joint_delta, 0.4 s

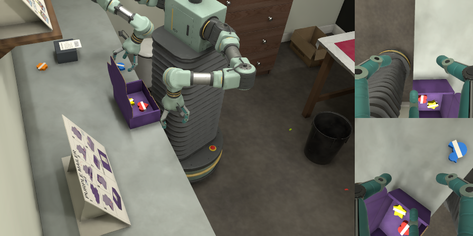R joints 109 17 -107 134 -136 115 97, 396 -105 1007, 37 -27 -89, -86 26 -44, 90, tips 0 -53 147, 46 26 147, -46 26 147. L joints 108 61 -105 104 -116 108 19, 466 365 1019, 0 0 -100, 98 21 0, 90, tips 0 53 146, 46 -27 147, -46 -26 147. Torso joints 380. Base. Camera 1294 1244 2269, -49 -50 -72, -75 65 6

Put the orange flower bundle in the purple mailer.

R538689393469460388266501t500500500i500501500m500500500 L500501500500500500499501t500500500i500500499m500499501 B500500500
